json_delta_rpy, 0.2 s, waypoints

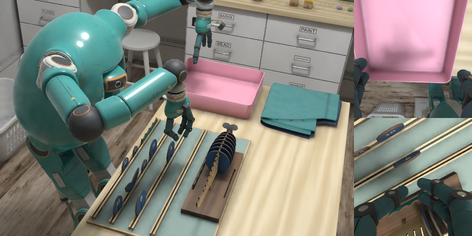R 450 -183 137, 7 12 -99, 41 90 13, 13, tips 0 -16 146, 12 14 146, -12 14 146. L 373 287 189, 1 0 -100, 0 -100 0, 126, tips 0 75 145, 12 -74 147, -12 -74 147. Base. Camera 830 -1384 1062, -25 78 -57, 94 33 4

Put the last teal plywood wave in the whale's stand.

{"right": {"position": {"x": -24.5, "y": 15.9, "z": -8.0}, "rotation": {"roll": 0.4, "pitch": 0.6, "yaw": 19.5}, "index": {"index_x": 0.0, "index_y": -0.1, "index_z": -0.1}, "middle": {"middle_x": 0.0, "middle_y": -0.1, "middle_z": -0.1}}, "left": {"position": {"x": 0.2, "y": 0.4, "z": -0.1}}, "base": {"forward": -0.1, "left": 0.0, "turn_left": 0.0}}
